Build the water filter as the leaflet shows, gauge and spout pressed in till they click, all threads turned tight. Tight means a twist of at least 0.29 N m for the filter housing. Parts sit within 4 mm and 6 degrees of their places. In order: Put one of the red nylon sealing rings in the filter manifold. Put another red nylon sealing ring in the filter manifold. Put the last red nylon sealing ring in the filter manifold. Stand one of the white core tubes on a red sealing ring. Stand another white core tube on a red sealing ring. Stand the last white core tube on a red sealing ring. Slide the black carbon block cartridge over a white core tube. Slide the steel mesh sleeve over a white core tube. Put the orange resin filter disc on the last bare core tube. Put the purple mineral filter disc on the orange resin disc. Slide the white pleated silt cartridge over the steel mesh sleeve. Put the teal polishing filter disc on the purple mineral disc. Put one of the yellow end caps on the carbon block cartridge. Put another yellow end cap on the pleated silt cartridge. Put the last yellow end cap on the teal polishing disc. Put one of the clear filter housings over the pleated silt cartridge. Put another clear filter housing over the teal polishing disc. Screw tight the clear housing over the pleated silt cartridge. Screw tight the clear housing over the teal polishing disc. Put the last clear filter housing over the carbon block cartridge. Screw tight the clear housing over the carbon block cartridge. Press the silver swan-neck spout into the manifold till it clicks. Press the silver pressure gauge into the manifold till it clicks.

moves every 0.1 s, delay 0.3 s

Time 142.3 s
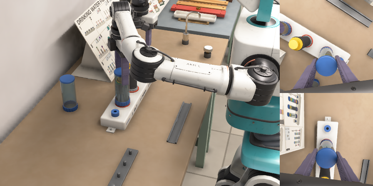C534 R502703616500600500588500452056e570621645 L486703567500600500527500404056e506645495

R501500500500499500510 L499500499500499499510
hold
hold
hold
R500500500500496500500 L500500500500496500500
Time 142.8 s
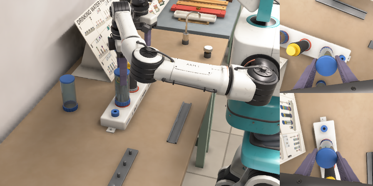C534 R502703616500600500583500444056e570620644 L486703567500600500517500401056e506645495

R500500500500477500500 L500500500500477500500
R500500500500457500500 L499500500500457500500
R500500500500448500500 L499500500500448500500
R499500500500446500500 L500500500500446500500
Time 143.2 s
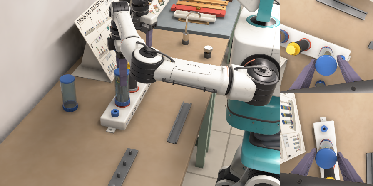C534 R502703616500600500584500446066e570620645 L485703566500600500520500402066e506645495

R500500500500446500500 L500499500500446500500
R500500499500446500500e499506503 L500499500500446500500e501494500
R500500500500446500500 L500500500500446500500
R500500500500446500500 L500500500500446500500
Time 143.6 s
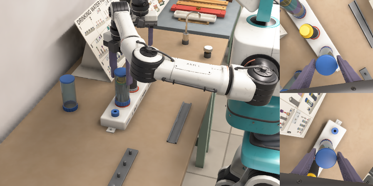C534 R502703616500600500599500515066e570625647 L485703566500600500580500440066e506645495

R500500500500446500500 L500500500500446500500
R500500500500446500500 L500500500500446500500
R500500500500446500500 L500500500500446500500
R500500500500446500500e500504502 L500500500500446500500
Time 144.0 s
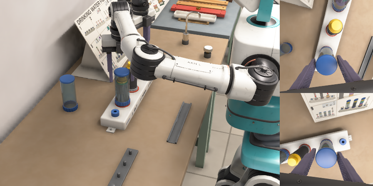C534 R502703616500600500556500583066e570628649 L485703566500600500598500518066e506643494

R500501500500446500500 L500500500500446500500
R500501500500446500500 L500500500499446500500
R500500500500446500500 L500500500499446500500
R500500500500446500500 L500500500500446500500
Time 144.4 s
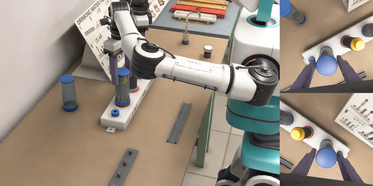C534 R502703616500600500477500597066e569631650 L485703566500600500553500585066e506642494

R500500500500446500500 L500500500500446500500
R500500500500450500500e500503501 L500500500500450500500
R500500500500469500500 L500500501500469500500
L500500500
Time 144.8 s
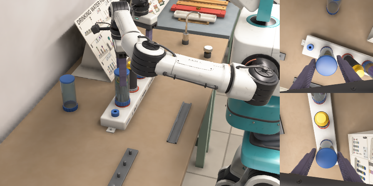C534 R502703616500600500413500549066e569634651 L485703566500600500474500597066e507640494

hold
R500500500500500500480 L500500500500500500480
hold
hold
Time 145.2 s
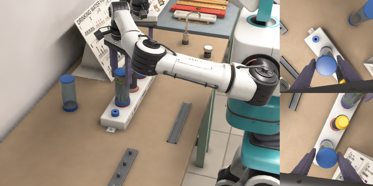C534 R502703616500600500400500503066e569635651 L485703566500600500432500573066e507639494

hold
hold
hold
R501500500500504499500 L500500500500504500500
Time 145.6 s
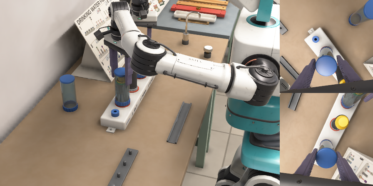C534 R502703616499600500400499502056e569635652 L485703566500600500432500573057e507639494

R501500500500523499500 L500500500500523500500
R501500500500543499500 L500500500500543500500
R501500500500552499500 L501500500500552500500e500500500
R501500500499554499500 L501500500500554500500
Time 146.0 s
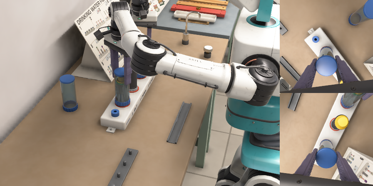C534 R502703616499600500400499505056e569635651 L485703566500600500434500575056e507639494

R501500500499554500500e500492497 L501500500500555500500
R501500500499554500500 L501500499500554500500
R501500500499555500500 L501500499500554500500
R500500500499554500500 L501500499500554500500
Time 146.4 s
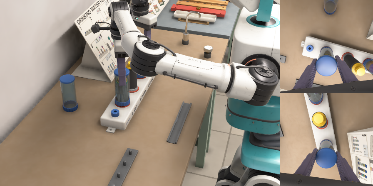C534 R502703616500600500429499570056e569633651 L485703566500600500500500600056e507640495

R500500500499554500500 L501500499500554500500
R500500500499554500500e501492497 L500500499500554500500
R500500500499554500500 L500500499500554500500
R500500500499554500500 L500500499500554500500
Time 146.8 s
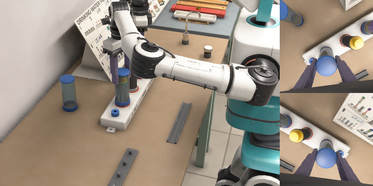C534 R502703616500600501503499600056e569630650 L485703567500600500574500568056e506642495

R500500500499554501500 L500500498500554499500
R500500500500554501500 L500500498500554499500
R500500500500554501500e502490496 L500500498500554499500
R500500500500554501500 L499500499500554499500
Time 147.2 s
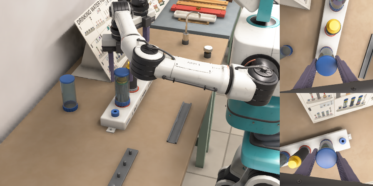C534 R502703616500600500575499566056e569627648 L485703567500600500600500492056e506643495

R501500500500554501500 L499500499500554499500
R501500500500550501500 L499500499500550499500
R501500500500531501500 L499500499500531500500
R501500500500511501500 L499500499500511500500
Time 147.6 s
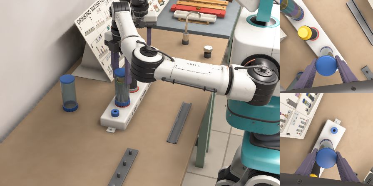C534 R502703616501600500599499489056e570623646 L485703567500600500561500421056e506645495

hold
hold
R501500500500499501510 L499500499500499500510
hold
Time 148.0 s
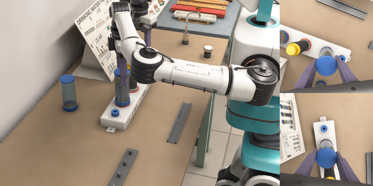C534 R502703616501600500583499444056e570621645 L486703567500600500517500401056e506646495

hold
hold
hold
R499500500500500500500
R499500500500496500500 L500500500500496500500
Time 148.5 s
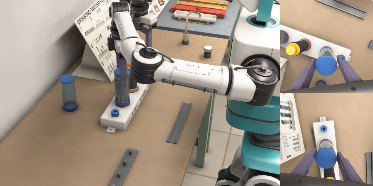C534 R502703616500600500583499444066e570621645 L485703566500600500517500401066e506646495

R500500500500477500500 L500500500500477500500
R500500500500457500500 L500500500500457500500
R500500500500448500500e500506504 L500500500500448500500
R500501500500446500500 L500500500500446500500
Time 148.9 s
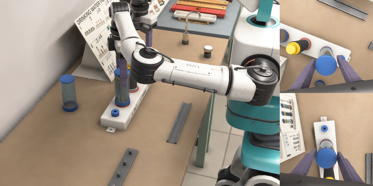C534 R502703616500600500587500450066e570621645 L485703566500600500524500403066e506646494

R500500500500446500500 L500500500500446500500e501494500
R500500500500446501500 L500500500500446500500
R500500500500446501500 L500499500500446500500
R500500500500446500500 L500500500500446500500
